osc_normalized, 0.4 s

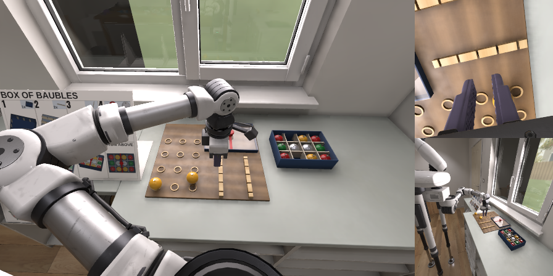R 599 91 109, 1 0 -100, -97 -24 -1, 20. Base. Head 16 45. Camera 248 22 559, 68 19 -71, 28 -96 0

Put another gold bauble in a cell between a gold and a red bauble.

[-0.197, 0.391, -0.076, 0.000, 0.000, 0.000, 0.63, 0.000, 0.000, 0.000, 0.000, 0.000]
